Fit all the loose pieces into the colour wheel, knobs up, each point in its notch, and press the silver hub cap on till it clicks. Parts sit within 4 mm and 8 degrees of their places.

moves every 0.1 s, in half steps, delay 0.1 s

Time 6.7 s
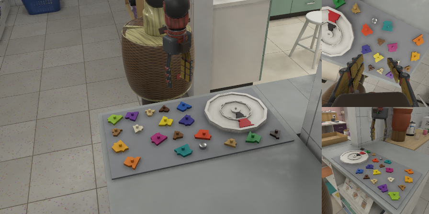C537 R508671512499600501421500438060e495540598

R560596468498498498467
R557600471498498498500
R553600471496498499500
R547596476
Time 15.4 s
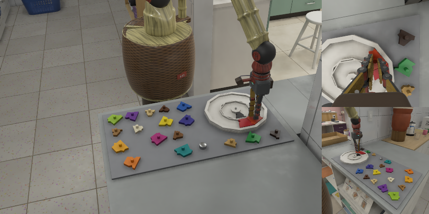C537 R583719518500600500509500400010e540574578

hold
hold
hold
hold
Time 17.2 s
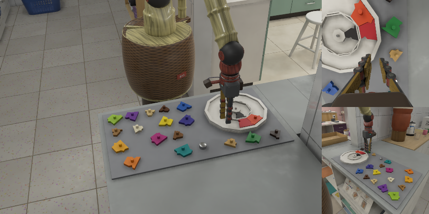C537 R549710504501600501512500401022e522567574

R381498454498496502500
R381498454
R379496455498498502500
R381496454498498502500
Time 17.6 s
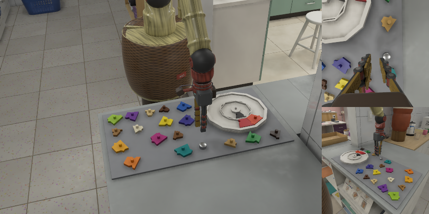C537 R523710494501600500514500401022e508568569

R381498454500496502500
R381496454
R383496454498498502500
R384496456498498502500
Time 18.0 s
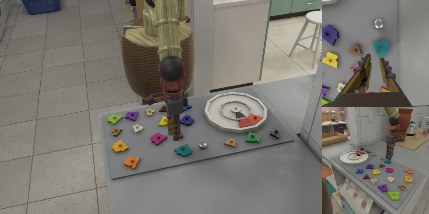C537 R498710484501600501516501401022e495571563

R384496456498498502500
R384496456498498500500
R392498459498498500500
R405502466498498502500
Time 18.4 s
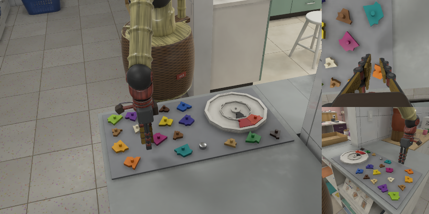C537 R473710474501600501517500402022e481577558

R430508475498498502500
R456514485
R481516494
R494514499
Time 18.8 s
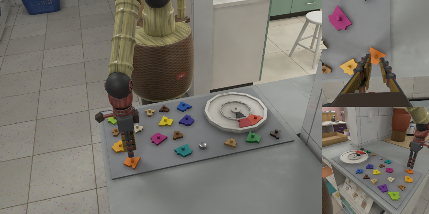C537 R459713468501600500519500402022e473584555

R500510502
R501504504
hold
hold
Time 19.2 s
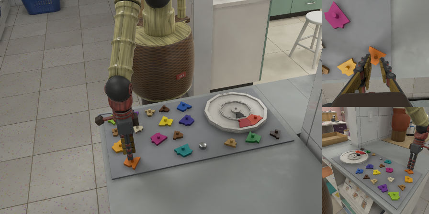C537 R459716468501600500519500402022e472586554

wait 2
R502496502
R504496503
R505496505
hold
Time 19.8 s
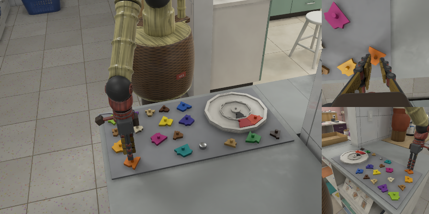C537 R459716468500600500519500402022e473586554

hold
hold
R502502502
R502510502
R502520502
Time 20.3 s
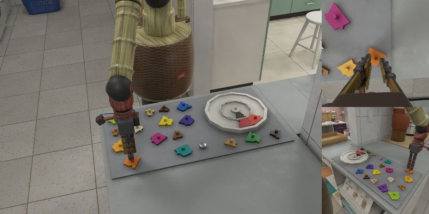C537 R460716469500600500518500402022e473586554

R502522502500500500484
R502518502
R500510502
R501504504
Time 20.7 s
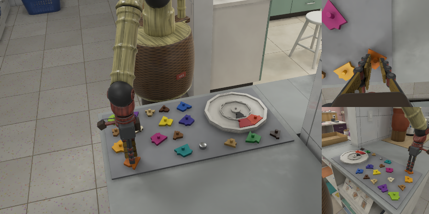C537 R460721468500600500518500402022e473590552

hold
hold
hold
hold
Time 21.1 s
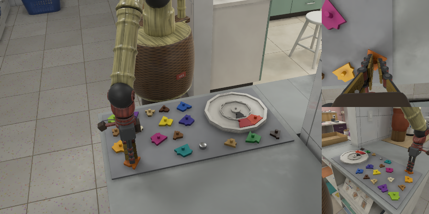C537 R460722468500600500518500402011e473590552

hold
R501484504500500500496
R501470504
R505446505
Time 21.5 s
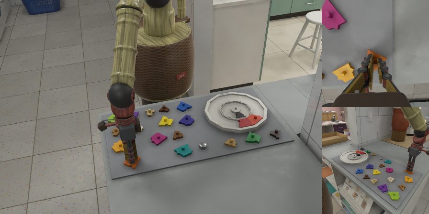C537 R460722468501600500519500402010e473590552

R513430510
R536436518
R560460529
R586484542
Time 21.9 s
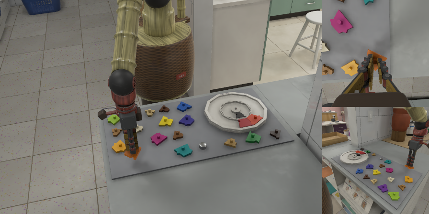C537 R463710470501600500518500402010e475581557

R605492549500498500500
R616496556
R618494558
R616496558
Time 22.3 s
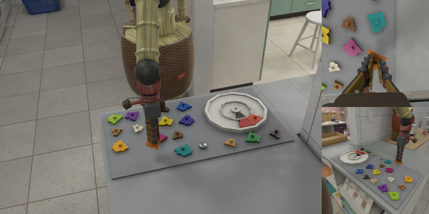C537 R484708479500600499519499402009e486573562

R616496556
R618496556
R618496558
R618496558
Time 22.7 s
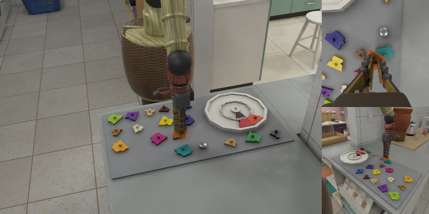C537 R509708491500600499519499402009e500567568

R618496558
R618496556
R618496556
R618496556502498498500
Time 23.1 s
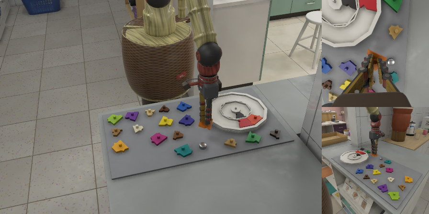C537 R535708503499600500519500402009e513564574

R618496556
R618496556
R618496556
R616498556
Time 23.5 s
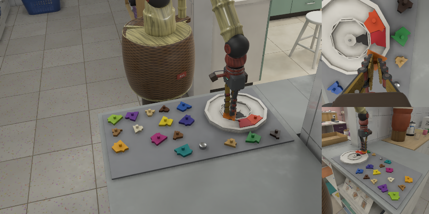C537 R560708514500600500520500402009e526564580

R609498553
R592498545
R571500533
R541510519
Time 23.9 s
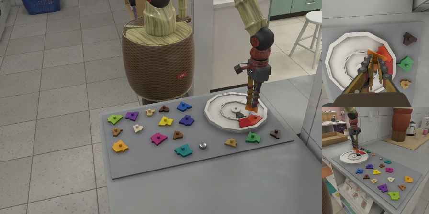C537 R583708525499600500520500402009e538566586

R517518508
R504522503
R500518500
R496512501
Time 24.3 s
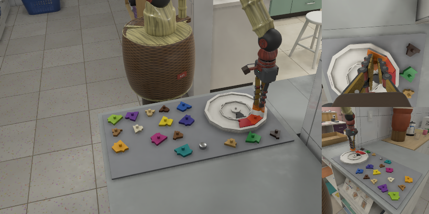C537 R590712528500600500520500402009e542569586

R496504501
R496500501
Re514504484
hold
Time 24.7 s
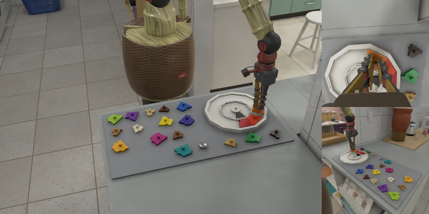C537 R590714528500600500520500402009e542570585

hold
hold
R496498501
R496500499500502500500
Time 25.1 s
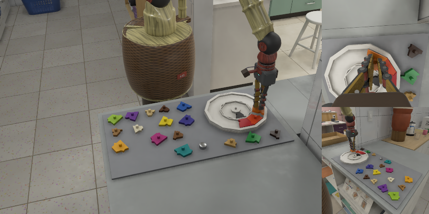C537 R590715528500600500520500402009e543569584

R496504499
R498506498500502500500
R498506500
R498506502
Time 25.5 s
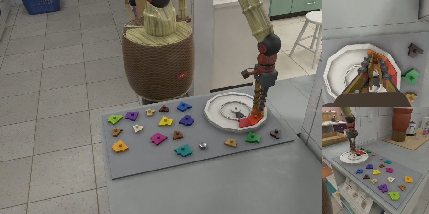C537 R589716527500600500519500402009e543570584

R496506502
R496506501
R496506501
R498506500
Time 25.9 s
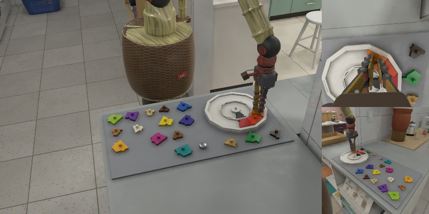C537 R589718528500600500519500402009e544572583

R498502500
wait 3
R496496501
R494496499
hold
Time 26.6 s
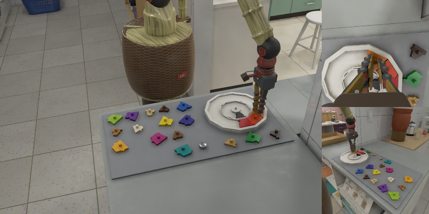C537 R589719528500600500519500402009e544572583

hold
hold
R496496501500500500515
R496496501500500500513
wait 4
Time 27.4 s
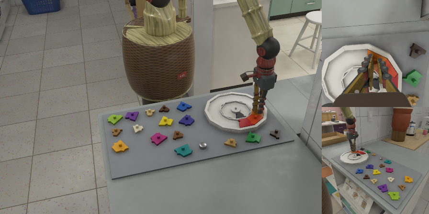C537 R589719527500600500519500402009e544572582

hold
hold
hold
hold
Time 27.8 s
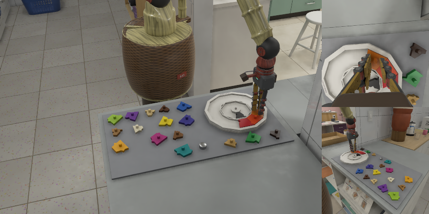C537 R589719527500600500519500402022e544572582

hold
hold
R498490502
R496482501
R492466499
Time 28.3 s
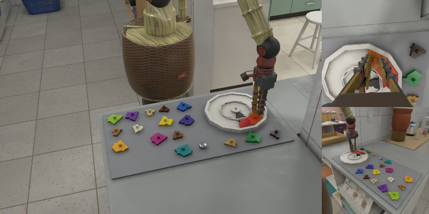C537 R589718527500600500519500402022e544572583

R481456496
R461460491500502500500
R435474484500506500500
R408488477500508500500
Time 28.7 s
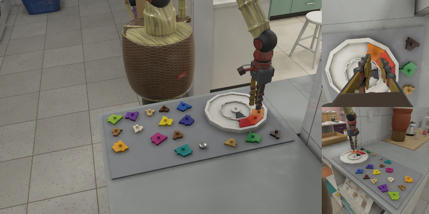C537 R583711526500600500518500402022e540567584

R389494470500508500500
R377498467500508500500
R373498468500508502500
R373496470500508502500
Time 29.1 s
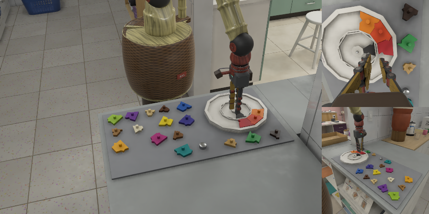C537 R560710520501600500512500401022e528563581

R375496469500508502500
R375496467498510502500
R375498467498510502500
R375498467500508502500
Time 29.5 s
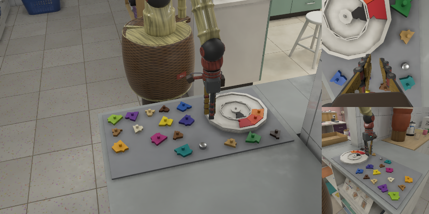C537 R534710513501600500505500400022e514561578

R375498467500508502500
R375498469500508502500
R375498469498510502500
R375496469498510502500
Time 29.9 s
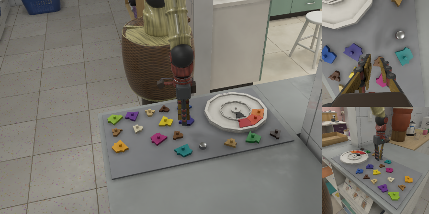C537 R507710506501600501499501400022e500562574

R377496469498508502500
R377496469500508502500
R377496467500508502500
R377496467498510502500
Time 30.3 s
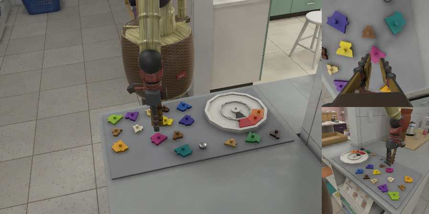C537 R480710499501600501492501400022e485564570

R377498471498510502500
R386498474498508502500
R400502476498506502500
R427508481498506502500
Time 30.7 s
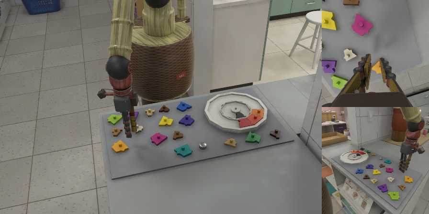C537 R455711492501600500486500401022e472569567

R454514490
R479516495
R492514499
R501512504500500502500
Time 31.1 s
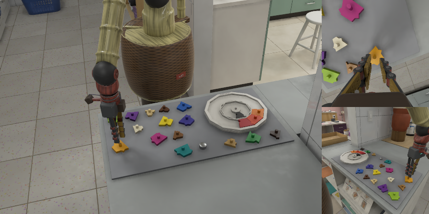C537 R446714489501600500484500401022e466574565

R501504504
R500498502
hold
hold
hold
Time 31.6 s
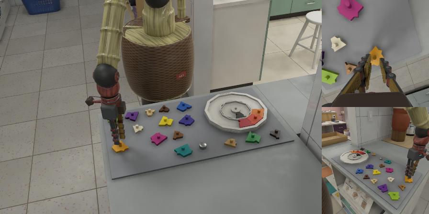C537 R446716489500600500484500401023e466575564

hold
R502496504
R505496505
hold
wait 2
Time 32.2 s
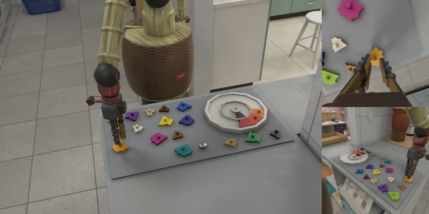C537 R447716490500600500484500401022e466575564

R501504504
R501510504
R502518504
R502522502498500500484
R500522502
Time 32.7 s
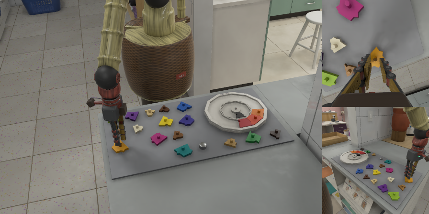C537 R447718490500600500484500401022e466576563

R500512502
R500502502
hold
hold
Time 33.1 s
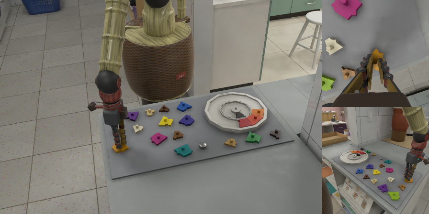C537 R447722490500600500484500401011e465579562

hold
R500496502500500500496
hold
hold
R501484504
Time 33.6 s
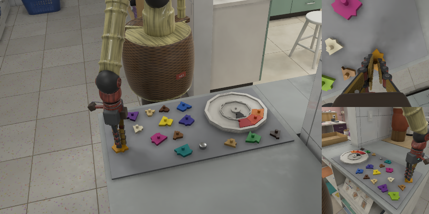C537 R447722490500600500484500401010e465579562

R501470504
R505446505
R515432510500502500500
R540438515500504500500
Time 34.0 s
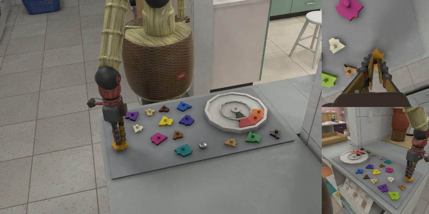C537 R447717490500600500484500401010e466575564

R566460526502506500500
R595482536502508500500
R616492542502508500500
R627496546502510500500
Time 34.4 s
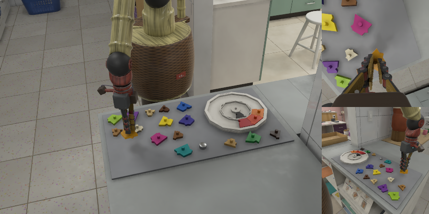C537 R460708495500600500479500402010e474566569

R629496548500510498500
R629496548500510498500
R629498550500510498500
R631496548502512498500
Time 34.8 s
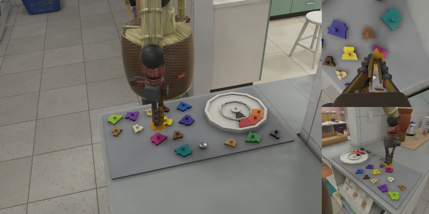C537 R488708504499600500472499404010e488561574

R631496548502512498500
R631496548502510498500
R631498550500510498500
R631496548499510496500
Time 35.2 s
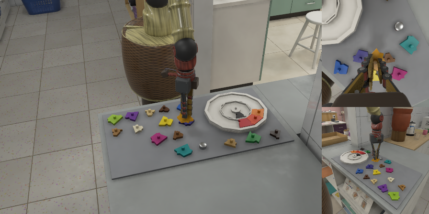C537 R516708514499600500464500407010e503558579

R631496548499510496500
R631498548502510498500
R631498548502512498500
R631498548502512498500
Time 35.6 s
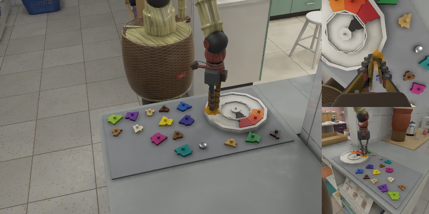C537 R543708524499600500457499410010e517558585

R629496548500510498500
R627496546500510498500
R622496543501510496500
R603500537501508496500
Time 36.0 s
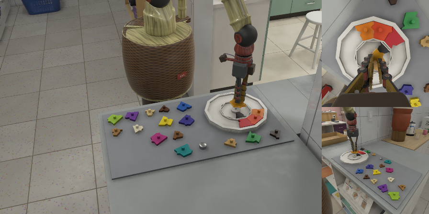C537 R571708534499600499450499413010e532559590

R578502528500506498500
R547510518500504498500
R523516507
R504524501
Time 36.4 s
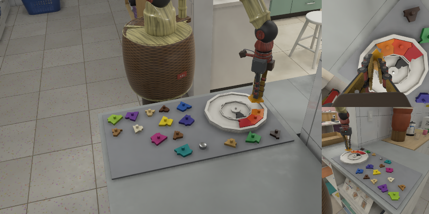C537 R589709540499600499446499416010e541563593

R498522498
R498514500
R498506502
hold
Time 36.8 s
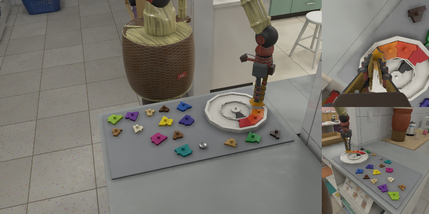C537 R590714540500600500446500416010e543566591

hold
hold
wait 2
R496496499
R494496497
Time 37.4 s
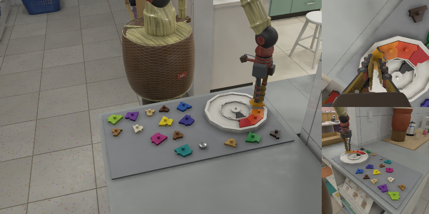C537 R590715540500600500446500416010e543566591

hold
hold
hold
R498498502
R496500502500502500500
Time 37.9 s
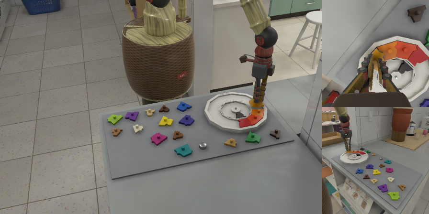C537 R590715540500600500446500416010e543566591

R496502501
R496504501500502500500
R498506500
R498506500
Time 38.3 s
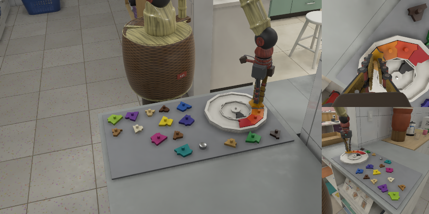C537 R589716540500600500445500417010e543567591

R498504500
R496504502
R496506502
R496506501
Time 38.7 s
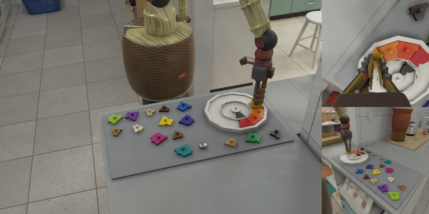C537 R590718540500600500445499417010e544568590

R498504500
hold
hold
R498496500500500498514
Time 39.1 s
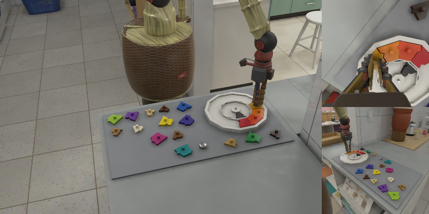C537 R590719540500600500445500417010e545569589

R496498501500500498512
R496496501
hold
Re514502484
